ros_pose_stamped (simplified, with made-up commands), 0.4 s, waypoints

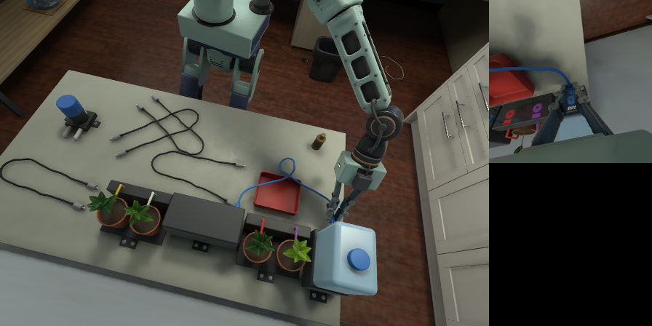R 509 587 58, 48 8 -88, -16 99 0, 12. Base. Camera 790 371 703, -45 -10 -89, -37 93 8
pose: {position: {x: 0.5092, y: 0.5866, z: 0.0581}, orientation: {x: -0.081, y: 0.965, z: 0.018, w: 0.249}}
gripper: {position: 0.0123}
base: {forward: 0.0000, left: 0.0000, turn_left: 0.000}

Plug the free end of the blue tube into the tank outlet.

pose: {position: {x: 0.5177, y: 0.5786, z: 0.0568}, orientation: {x: -0.078, y: 0.965, z: 0.017, w: 0.249}}
gripper: {position: 0.0000}
base: {forward: 0.0005, left: 0.0001, turn_left: -0.001}
